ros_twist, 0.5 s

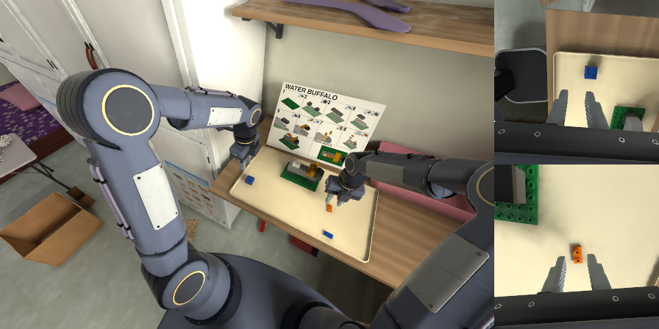R 476 -150 884, 0 0 -100, 7 -100 0, 31. L 438 191 995, 0 0 -100, 99 -15 0, 25. Base. Camera 44 28 1519, 59 23 -78, 37 -93 0

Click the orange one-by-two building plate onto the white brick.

right_twist: {linear: {x: 0.003, y: -0.001, z: -0.067}, angular: {x: 0.00, y: 0.00, z: 0.00}}
right_gripper: {position: 0.028}
left_twist: {linear: {x: 0.000, y: 0.000, z: 0.000}, angular: {x: 0.00, y: 0.00, z: 0.00}}
left_gripper: {position: 0.025}
cmd_vel: {linear: {x: 0.000, y: 0.000}, angular: {z: 0.000}}
